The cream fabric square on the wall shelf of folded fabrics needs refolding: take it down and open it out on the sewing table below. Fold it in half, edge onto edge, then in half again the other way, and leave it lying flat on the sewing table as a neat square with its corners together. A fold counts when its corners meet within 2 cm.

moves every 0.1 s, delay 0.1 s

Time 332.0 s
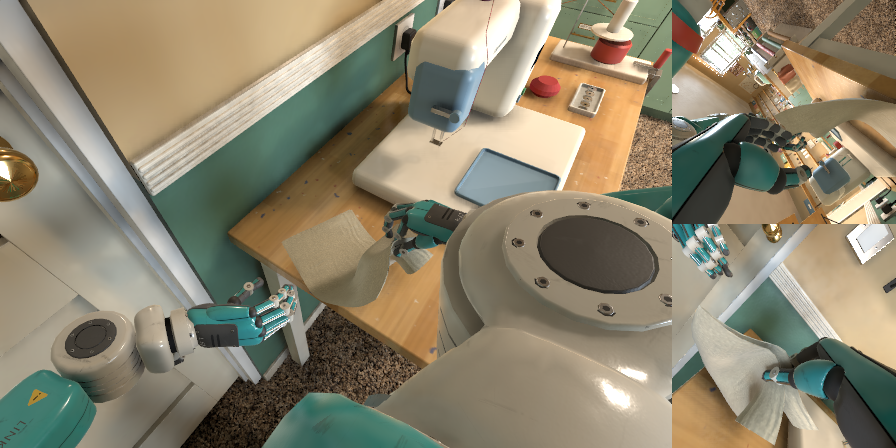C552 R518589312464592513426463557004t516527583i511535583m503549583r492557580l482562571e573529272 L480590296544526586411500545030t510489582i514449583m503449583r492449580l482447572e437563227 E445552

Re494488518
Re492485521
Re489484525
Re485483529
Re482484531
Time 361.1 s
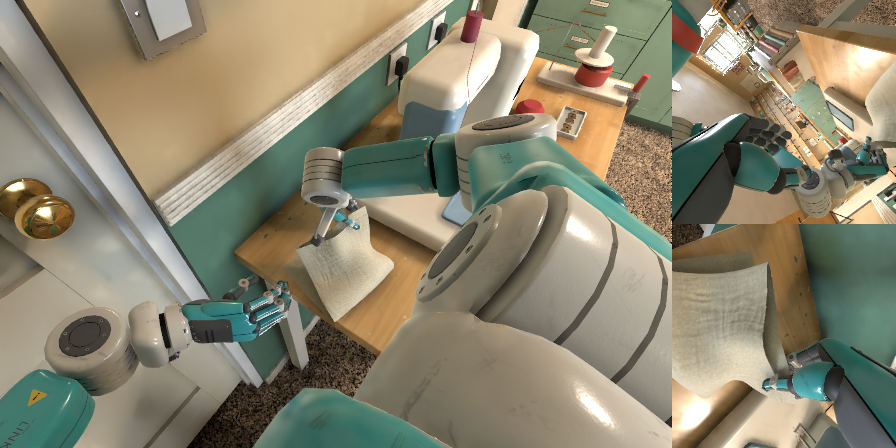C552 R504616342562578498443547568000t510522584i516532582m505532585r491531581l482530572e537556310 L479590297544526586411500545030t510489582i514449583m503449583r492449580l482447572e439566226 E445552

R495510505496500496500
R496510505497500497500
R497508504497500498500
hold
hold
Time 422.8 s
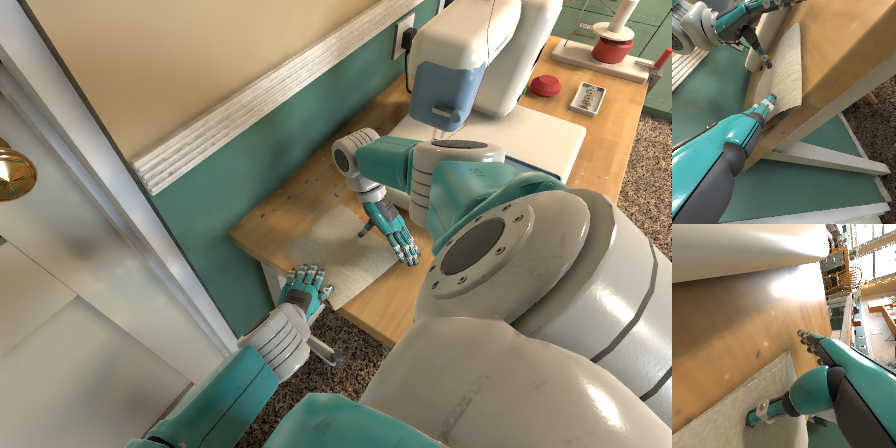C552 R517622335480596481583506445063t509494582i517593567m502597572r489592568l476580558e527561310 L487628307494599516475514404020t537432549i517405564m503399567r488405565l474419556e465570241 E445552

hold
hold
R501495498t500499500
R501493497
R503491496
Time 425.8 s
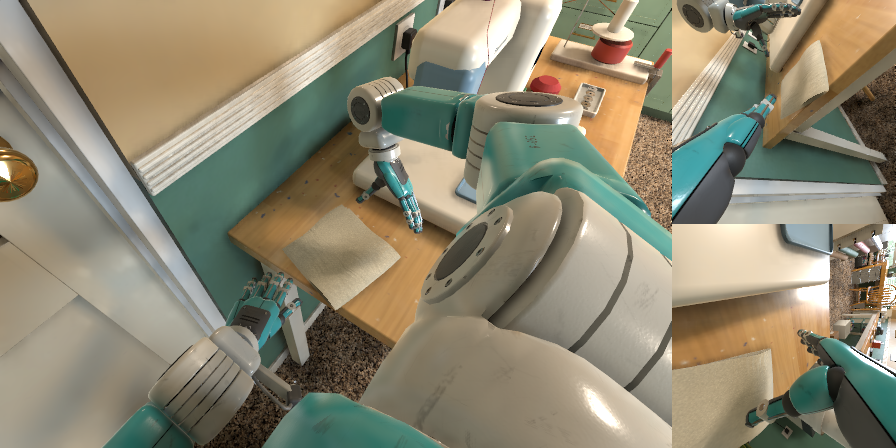C552 R516605340462590480587528459063t509494582i517593567m502597572r489592568l476580558e539551312 L477609293494599516475514404020t537432549i517405564m503399567r488405565l474419556e445573224 E445552

R499498500501492500500t501512500i497465516m500461510r502467512l506480513
R497497501502485500500t501511500m500465508r502470509l505481512
R497497502502482499500i498474506
R497496502501481500500t500508500i500487501m500488500r500488500l501493502
R496497502501482500500t500505499i500495500m500495500r500495500l500493501
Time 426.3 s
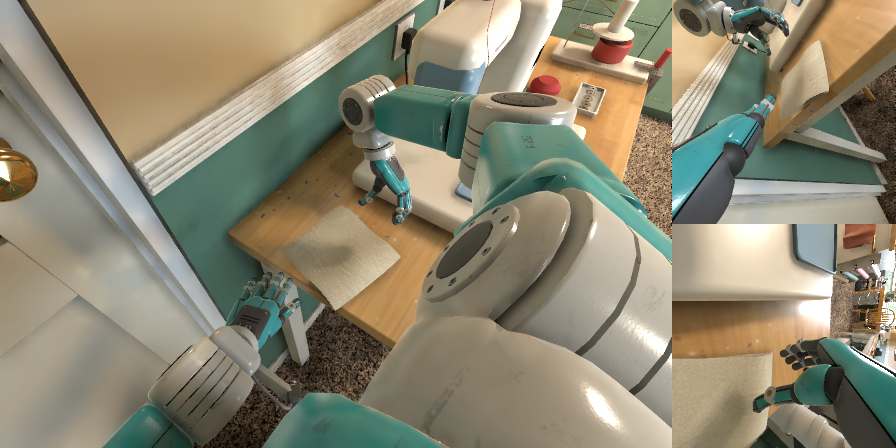C552 R515605341466591475593528476043t510506583i514558583m502560583r492559580l481561571e537551312 L477609293494599516475514404020t537432549i517405564m503399567r488405565l474419556e445573224 E445552

R496497502502482500500t500502499i500496500m500495500r500495500l500494500
R496497502502481500500t500494500i500497500m500498500
R497496502502481500500t500501499i500494499m500496499r500498500
R497496502501481500500t500499500i500499500m500499500
R497497502501482499500t500507499i500498500m500498500
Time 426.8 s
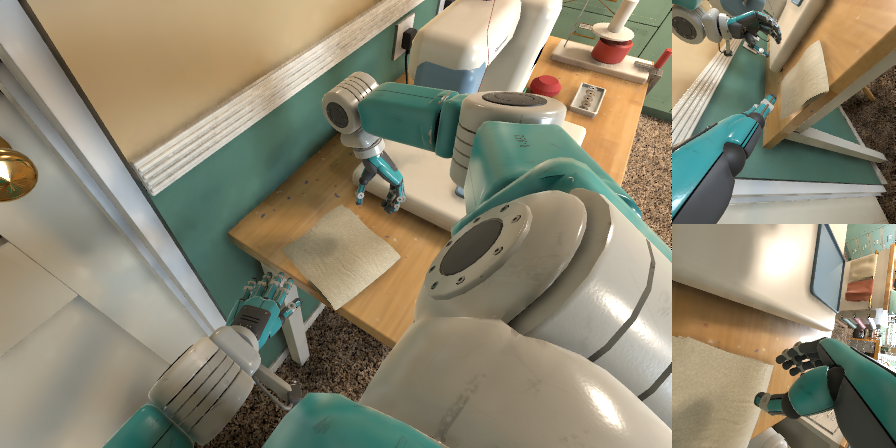C552 R513604343477591467596528510033t510508583i514549583m502552583r492552580l482553572e536551313 L477609293494599516475514404020t537432549i517405564m503399567r488405565l474419556e445573224 E445552

R496497502502482499500t500501500i500503500m500500501
R496497502502482500500
R496497502502481500500
R496497501501481500500
R496496501501481500500
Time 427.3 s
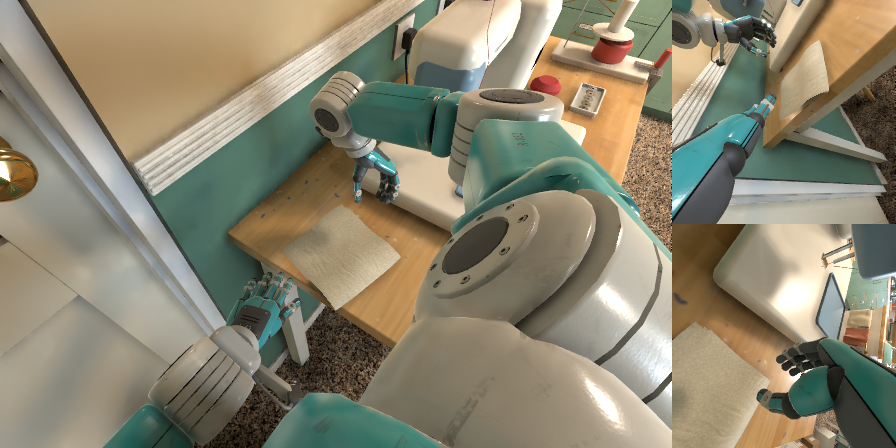C552 R512603345488592463588527538030t510511582i514551582m502551583r492552580l482553572e535550313 L477609293494599516475514404020t537432549i517405564m503399567r488405565l474419556e445573224 E445552

R497496502502482500500
R497497502502482500500
R497498502501482500500
R496499502501481500500
R496501502502481501500
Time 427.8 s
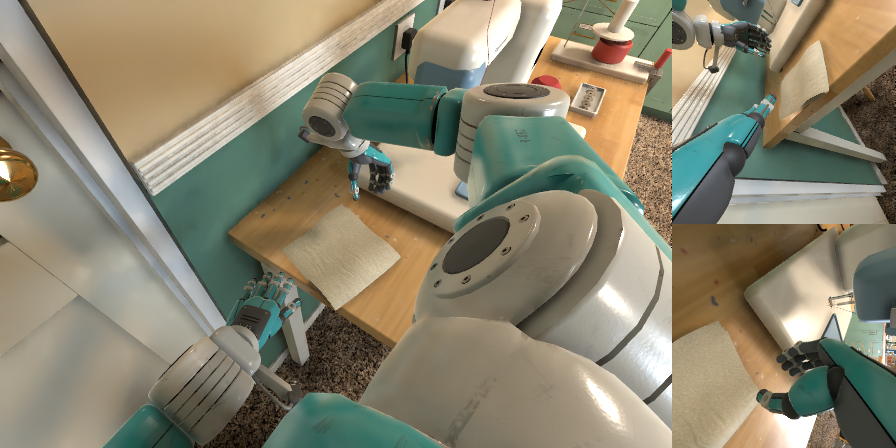C552 R510601347502593464568525569031t510511582i514551582m502551583r492552580l482553572e536549313 L477609293494599516475514404020t537432549i517405564m503399567r488405565l474419556e445573224 E445552

R496503501501481501500
R496504501501482501500
R496504502501482502500
R497504502501482502500
R497505502501482501500
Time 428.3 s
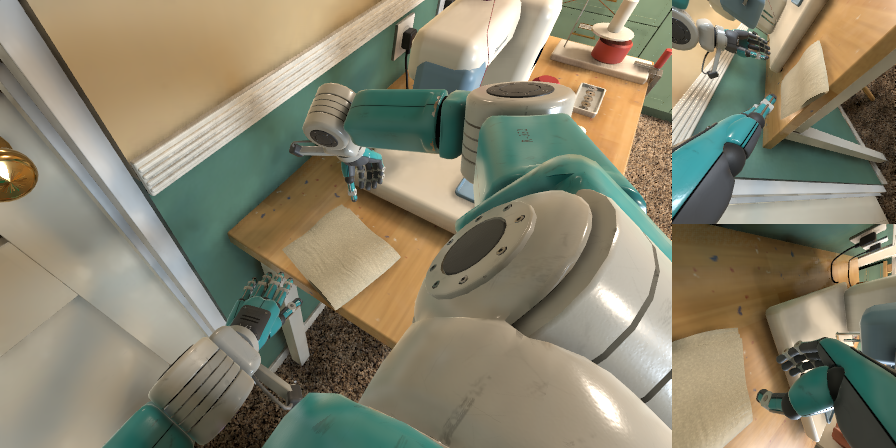C552 R507603349512594468540525588031t510511582i514551582m502551583r492552580l482553572e537549313 L477609293494599516475514404020t537432549i517405564m503399567r488405565l474419556e445573224 E445552

R496505502501482501500
R496505502501481502500
R497505502501481502500
R497505502501481501500
R496504502501482501500
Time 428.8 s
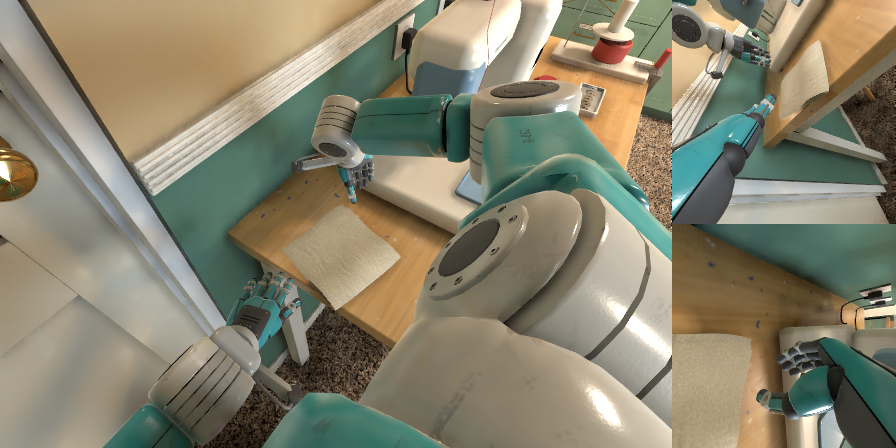C552 R505607351520595475507524597031t510511582i514551582m502551583r492552580l482553572e539549312 L477609293494599516475514404020t537432549i517405564m503399567r488405565l474419556e445573224 E445552

R496504502501482502500
R497504501500482502500
R497505501500482501500
R496505502501481501500
R496505502501481502500
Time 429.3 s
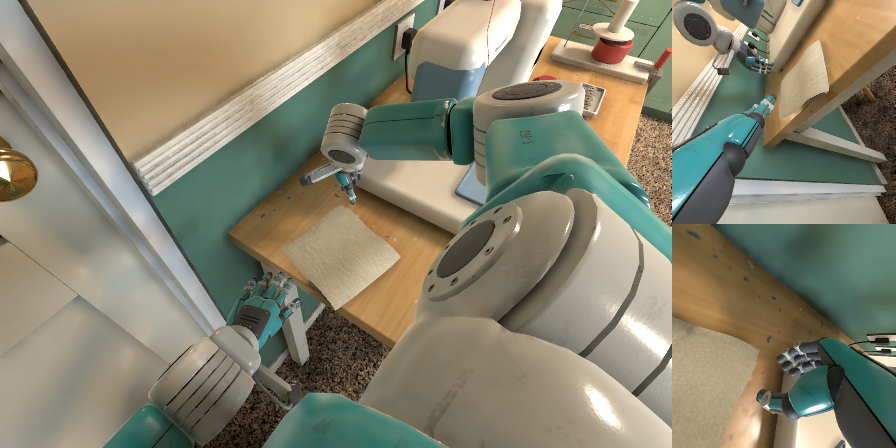C552 R503609353524596483474523594031t510511582i514551582m502551583r492552580l482553572e539549312 L477609293494599516475514404020t537432549i517405564m503399567r488405565l474419556e445573224 E445552

R497504501501483502500
R499502500501490501500
hold
hold
R500499498500500500500t500502500i500497500m500504499r500506500
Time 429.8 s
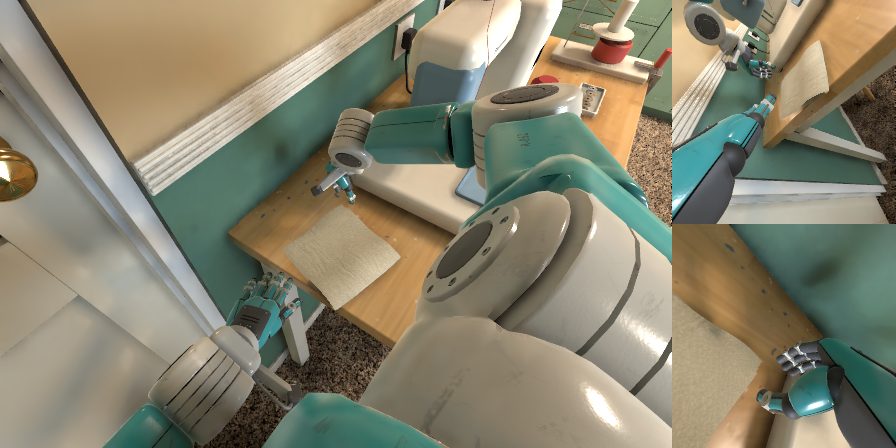C552 R502612354526596491453521586031t510511582i514551582m502551583r492552580l482553572e540549312 L477609293494599516475514404020t537432549i517405564m503399567r488405565l474419556e445573224 E445552

hold
Ri500497501
Ri500497500
Rt500501500i500497500
hold
hold
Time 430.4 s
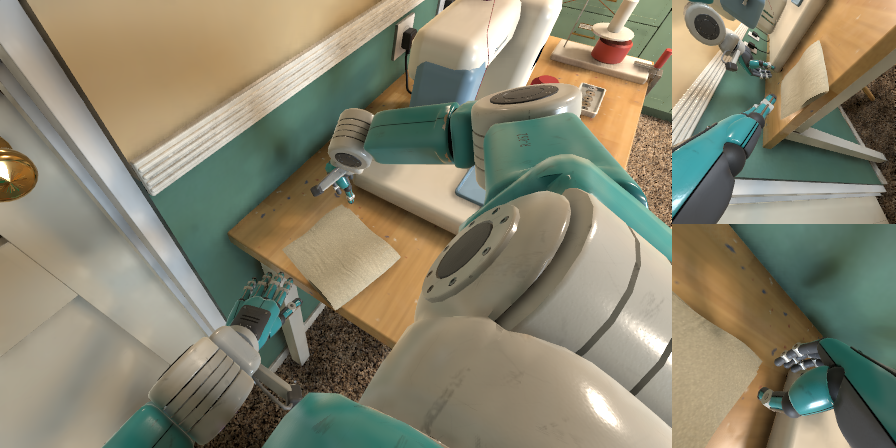C552 R502612354526596491453521586028t510513582i514546583m502555582r492558580l482553572e540549312 L477609293494599516475514404020t537432549i517405564m503399567r488405565l474419556e445573224 E445552

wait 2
R501506498500499500500e495503501
R501514498501498500500e494506500
R500517498501498501500
R500516498501498501500
R500512498
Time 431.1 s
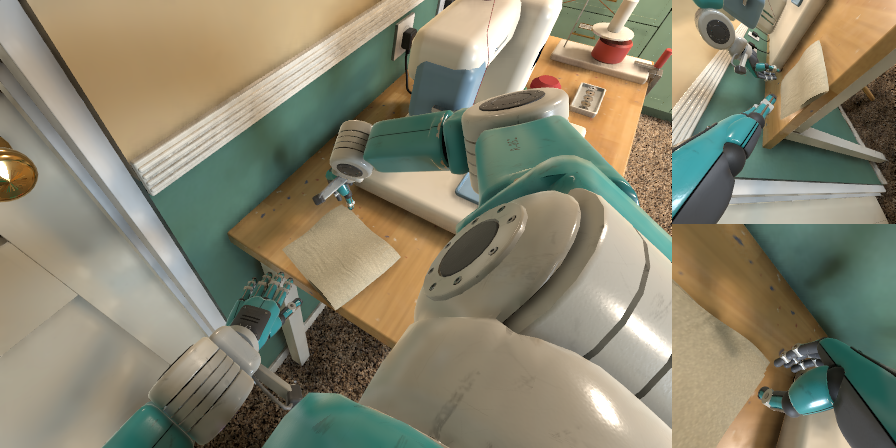C552 R502616354525596492451520585027t510513582i514546583m502555582r492558580l482553572e538551312 L477609293494599516475514404020t537432549i517405564m503399567r488405565l474419556e445573224 E445552

R501508498501499500500
R501505498
R501504498
R501503498503500501500
R501502497505500503500
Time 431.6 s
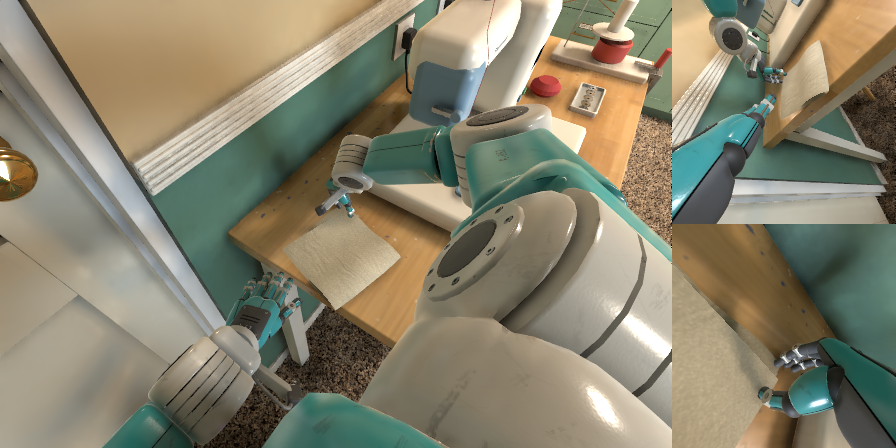C552 R502621354525597493449519584027t510513582i514545582m502555582r492558580l482553572e536554311 L477609293494599516475514404020t537432549i517405564m503399567r488405565l474419556e445573224 E445552

R501502497505500503500
R501502497505500503500
R501502497505500503500
R501501497504500503500
R501501497
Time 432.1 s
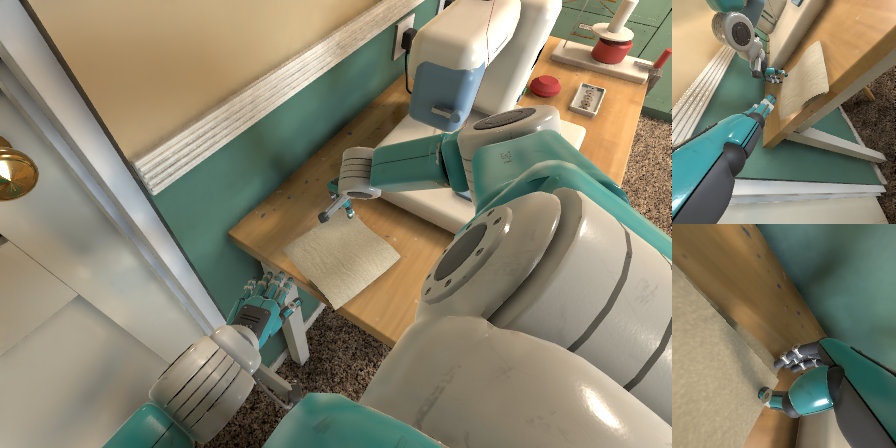C552 R502622354520598502448508585026t510513582i513544582m502555582r492558580l482553572e539554311 L477609293494599516475514404020t537432549i517405564m503399567r488405565l474419556e445573225 E445552

hold
hold
Rt501507500
Rt501508500
Rt501508500
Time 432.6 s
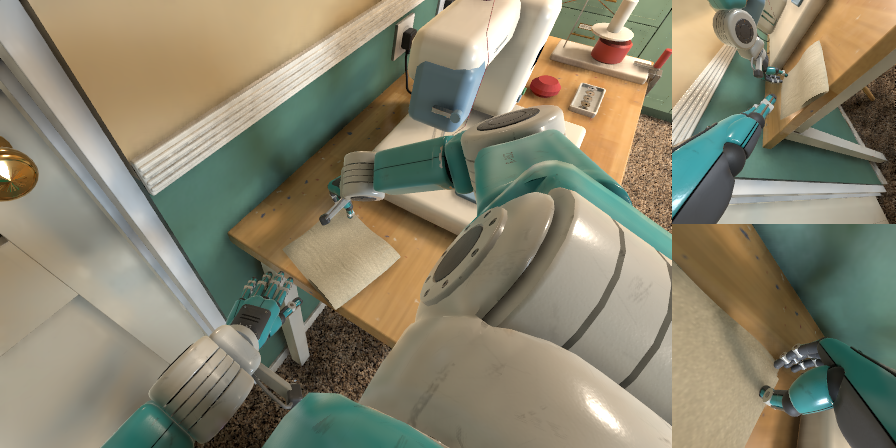C552 R502622354518598504448506585023t510516582i513544582m502555582r492558580l482553572e539554311 L477609293494599516475514404020t537432549i517405564m503399567r488405565l474419556e445573225 E445552

hold
hold
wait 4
R501501500
R501501502
R502501503
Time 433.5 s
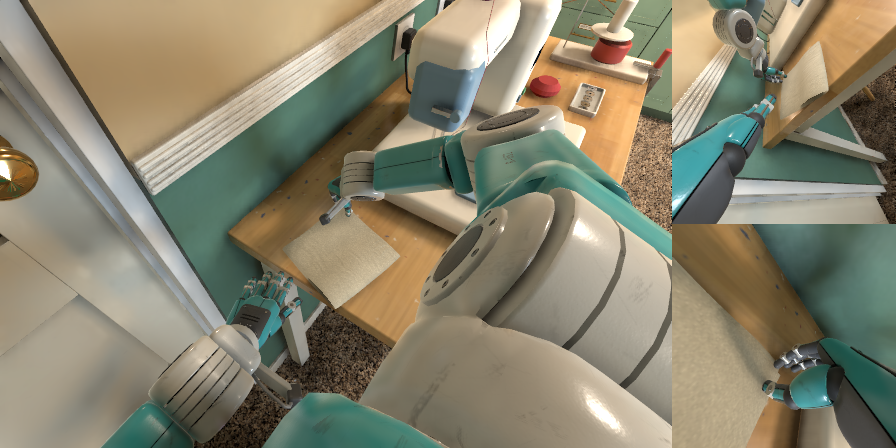C552 R502621355518598504448506585019t510520583i514544582m502555582r492558580l482553572e539554311 L477609293494599516475514404020t537432549i517405564m503399567r488405565l474419556e445573225 E445552

R502501503
R502501503
R501501502
R501501501501500500500
hold
